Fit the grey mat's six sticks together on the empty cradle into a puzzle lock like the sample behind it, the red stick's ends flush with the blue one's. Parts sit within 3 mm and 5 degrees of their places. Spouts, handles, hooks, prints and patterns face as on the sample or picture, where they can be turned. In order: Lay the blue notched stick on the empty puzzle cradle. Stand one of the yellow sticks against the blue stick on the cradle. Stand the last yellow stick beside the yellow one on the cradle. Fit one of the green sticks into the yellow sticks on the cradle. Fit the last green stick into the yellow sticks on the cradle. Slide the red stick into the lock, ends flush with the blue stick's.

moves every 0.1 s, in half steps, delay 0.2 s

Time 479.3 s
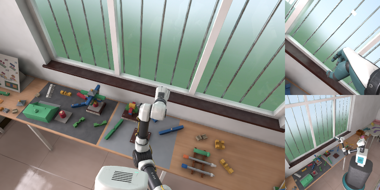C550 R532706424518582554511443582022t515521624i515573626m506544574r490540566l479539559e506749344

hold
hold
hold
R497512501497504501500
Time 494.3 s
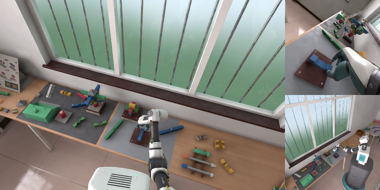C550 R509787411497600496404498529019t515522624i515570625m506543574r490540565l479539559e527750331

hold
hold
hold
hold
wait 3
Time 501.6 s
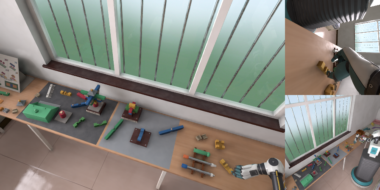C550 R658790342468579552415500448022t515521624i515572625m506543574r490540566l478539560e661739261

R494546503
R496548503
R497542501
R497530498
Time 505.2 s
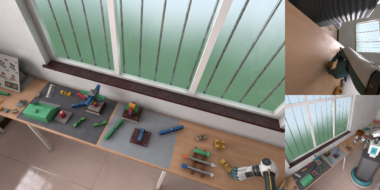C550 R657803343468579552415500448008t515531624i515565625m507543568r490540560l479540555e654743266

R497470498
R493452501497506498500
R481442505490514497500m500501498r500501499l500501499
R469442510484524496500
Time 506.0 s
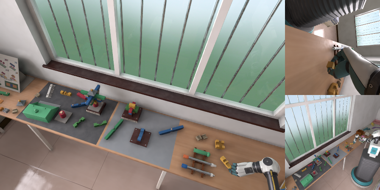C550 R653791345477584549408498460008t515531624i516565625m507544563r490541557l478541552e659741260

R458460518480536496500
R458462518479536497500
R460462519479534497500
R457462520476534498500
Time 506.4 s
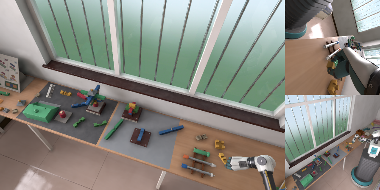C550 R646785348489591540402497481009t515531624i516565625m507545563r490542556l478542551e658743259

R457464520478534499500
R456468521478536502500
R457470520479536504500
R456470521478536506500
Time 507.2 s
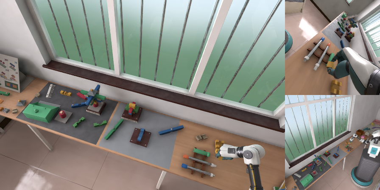C550 R631773355501599512404497529009t515531624i516565625m507545563r490542556l478542551e645749271

R460474519480532507500
R466478516483528506500
R475482511488520505500
R485488506494512503500
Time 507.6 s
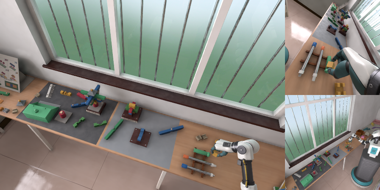C550 R622768359495600496415498553009t515531624i516565625m507545563r490542556l478542551e637751278

R493492501
hold
hold
hold
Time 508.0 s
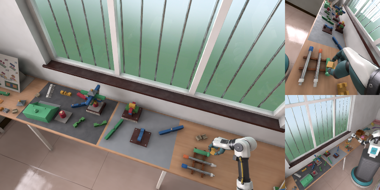C550 R618766361492599491421499562009t515531624i516565625m507545563r490542556l478542551e633751281

hold
hold
B502505500
B505514500
B509525500
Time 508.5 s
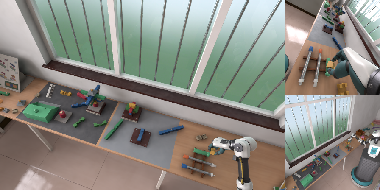C550 R618766361492599491421499561009t515531624i516565625m507545563r490542556l478542551e633751281

B513536500
B516545500
B519552500
B521558500
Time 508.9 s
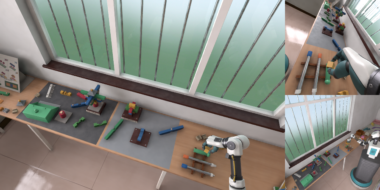C550 R607766365492599491421499561009t515531624i516565625m507545563r490542556l478542551e623751284

B523561500
B524565500
B524565500
B523565500
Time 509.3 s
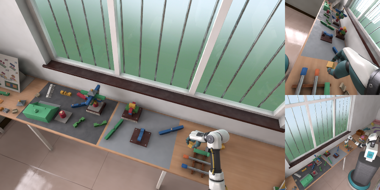C550 R582766373492599491421499561009t515531624i516565625m507545563r490542556l478542551e600751292

B523562500
B521559500
B519552500
B516544500
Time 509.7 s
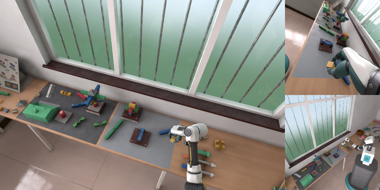C550 R554766382492599491421499561009t515531624i516565625m507545563r490542556l478542551e573751300

B513536500
B509526500
B506515500
hold
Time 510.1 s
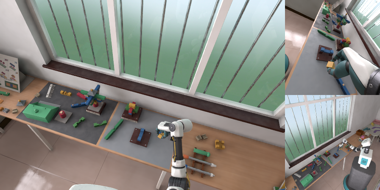C550 R537766388492599491421499561009t515531624i516565625m507545563r490542556l478542551e554751306

hold
hold
hold
hold
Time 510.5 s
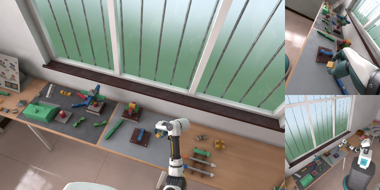C550 R535766388492599491421499561009t515531624i516565625m507545563r490542556l478542551e550751308

hold
hold
hold
hold
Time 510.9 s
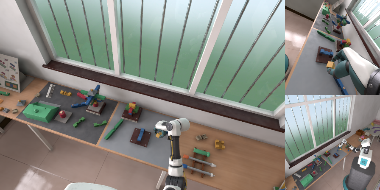C550 R534766388492599491421499561009t515531624i516565625m507545563r490542556l478542551e550751308

R490494501498506503500
R480492507496512507500
R467488514494520510500
R461486517494526515500
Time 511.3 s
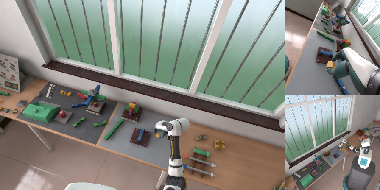C550 R534766389490599491423498563009t515531624i516565625m507545563r490542556l478542551e550751308

R453484522492530518500
R451484523491532520500
R448484524490534522500
R449484522491534520500
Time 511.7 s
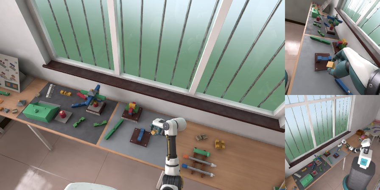C550 R526764393478597488435495576009t515531624i516565625m507545563r490542556l478542551e545752310

R449484522491534520500
R449484522491534520500
R449484522490534522500
R449484522490534522500
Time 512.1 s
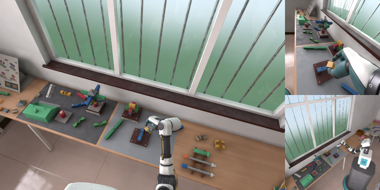C550 R515761398462592489455492589009t515531624i516565625m507545563r490542556l478542551e539754311

R450486520489534519500
R450488520491534520500
R454494518491534520500
R460502514493532521500
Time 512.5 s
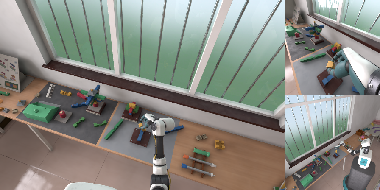C550 R506759402449585492475494597009t515531624i516565625m507545563r490542556l478542551e530756312

R469514510496534520500
R478524506497534521500
R486540501499534522500
R493548496502534522500
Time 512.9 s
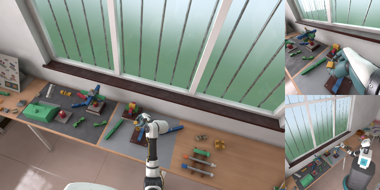C550 R498759406436577501498497600009t515531624i516565625m507545563r490542556l478542551e521760309

R502558492504532521500
R510558490504530518500
R519550490502520513500
R522534489502510505500
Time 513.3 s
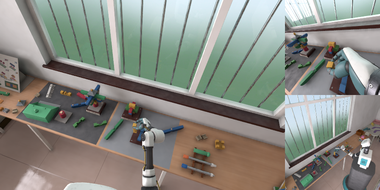C550 R497770406427565519524498597009t515531624i516565625m507545563r490542556l478542551e517766299

R516516493
hold
R499498497
hold
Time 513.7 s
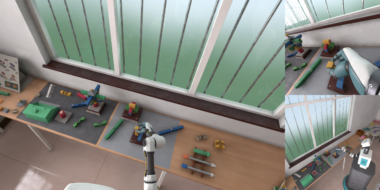C550 R500776405426562525530499595009t515531624i516565625m507545563r490542556l478542551e519769292

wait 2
R501510498499502502500
R504524497498502503500
R503530495
R502520497499500502500
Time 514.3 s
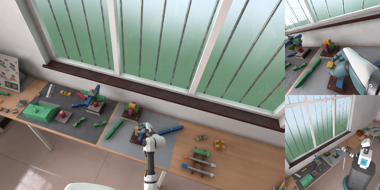C550 R500777405426562525531499595009t515531624i516565625m507545563r490542556l478542551e519769292

R499510497
hold
hold
hold
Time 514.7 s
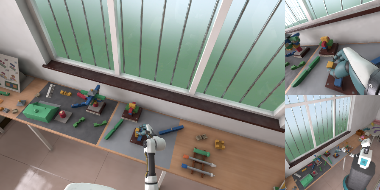C550 R501782404425561524531501595009t515531624i516565625m507545563r490542556l478542551e520769290

hold
hold
R498498499
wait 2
R500496496
R505496496
R506496497
R507496495
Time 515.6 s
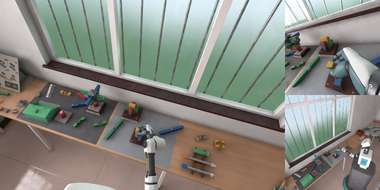C550 R501782404425561524531501595009t516531624i516565625m507545563r490542556l478542551e520769290

R507496495499500497500
R510496494
R509496496499500497500
R507498495499500497500
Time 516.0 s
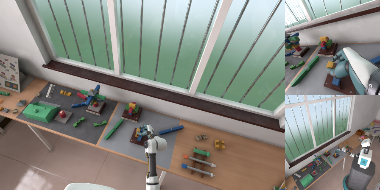C550 R503782404425562524531501595009t516531624i516565625m507545563r490542556l478542551e522769290

hold
hold
R499496497
hold
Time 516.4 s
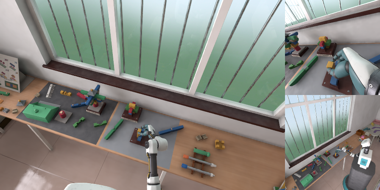C550 R505782403426563524531501595009t516531624i516565625m507545563r490542556l478542551e523769290

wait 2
Rt501509498i501492498r500501500
Rt500503499i500497499
Rt500499500i500501500r500499500
Rt500497500i500503500r500499500
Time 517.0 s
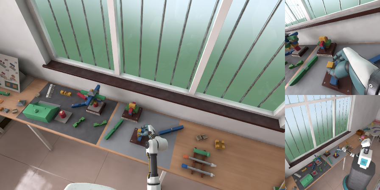C550 R505782403426563524531501595009t515531624i516565625m507545563r490542556l478542551e524769290

Rt500495500i500505500
Rt500496500
Rt500495500i500501500m500499503r500499502l500499502
Ri500500501m500499506r500499506
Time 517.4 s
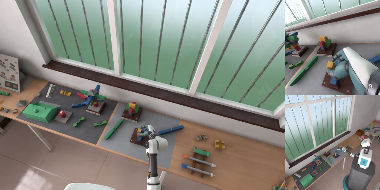C550 R505782403426563524531501595013t515528624i516568625m507545563r490542556l478542551e524769290

R498496499l501498505
R498486499i500501500m500500506l501497504
R498474499m500500505r500500502l501498505
R498460499m499500505r500500502l501499504
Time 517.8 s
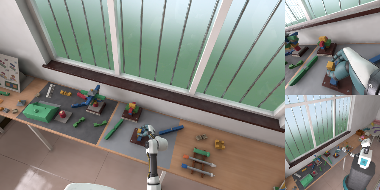C550 R505782403426563524531501595018t515523624i516570626m507544568r490540561l478540554e524769290

R499454497r500500502
R498456499r500500502
R498466499m500500501r500500502
Ri499500500
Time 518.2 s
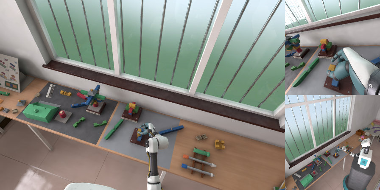C550 R505775403426563524531501595019t515523624i516571625m506544574r490540564l479539559e524769291

R497492496
Rr500500501
hold
R498496499
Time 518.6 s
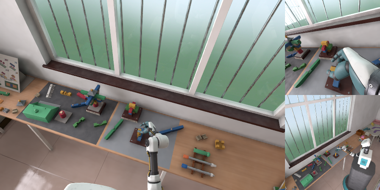C550 R505772403426563524531501595019t515523624i515571625m506544574r490540565l479539559e524768292

R498488499t500497500i500502500
R498472499500500496500
R498448499498500492500t500498500i500501500
R497424498496498486500
R496408500494498485500
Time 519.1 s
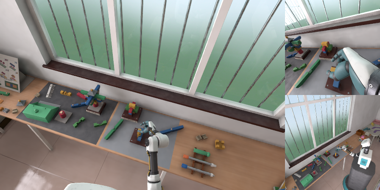C550 R505769403427564524531500595022t515521624i515573625m506544574r490540566l479539559e524768293

R496404500494498485500
R497416498496498486500
R497436498497498489500
R497462498
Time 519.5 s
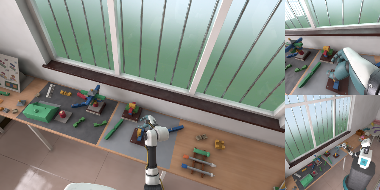C550 R505753403433571521530501595022t515521624i515573625m506544574r490540566l479539559e521764302

R497480498499500497500
hold
hold
hold
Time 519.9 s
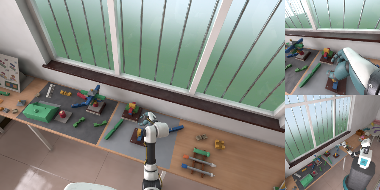C550 R505747403436574520530501595022t515521624i515573625m506544574r490540566l479539559e519761307

B501501500
B502505500
B505511500
B508518500
B512524500
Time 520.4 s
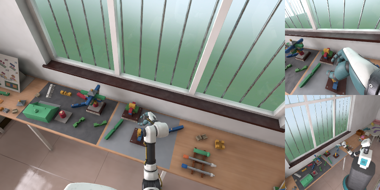C550 R504747403436574520530501595022t515521624i515573625m506544574r490540566l479539559e518761308

B514530500
B516536500
B519541500
B521545500
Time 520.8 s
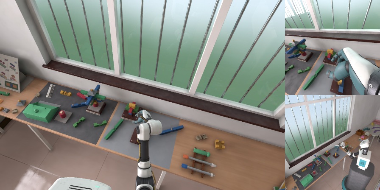C550 R494747407436574520530501595022t515521624i515573625m506544574r490540566l479539559e508761312

B523549500
B525554500
B527558501
B528561501
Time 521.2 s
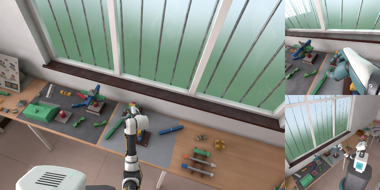C550 R476747415436574520530501595022t515521624i515573625m506544574r490540566l479539559e490761320

B530564500
B531567500
B531567500
B532568500
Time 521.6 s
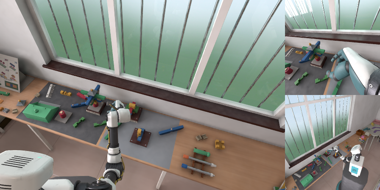C550 R450747426436574520530501595022t515521624i515573625m506544574r490540566l479539559e464761330

B532569500
B532569500
B532570500
B531567500
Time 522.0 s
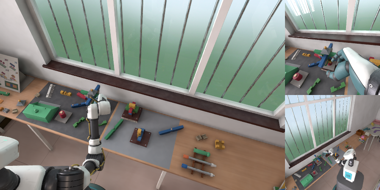C550 R421747438436574520530501595022t515521624i515573625m506544574r490540566l479539559e436761343

B530565501
B530563501
B529561500
R498496499 B526557500
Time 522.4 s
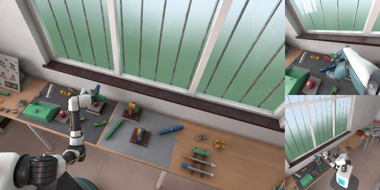C550 R392747451436574520530501595022t515521624i515573625m506544574r490540566l479539559e407761355

B525554500
B523549500
B521545500
B518540500
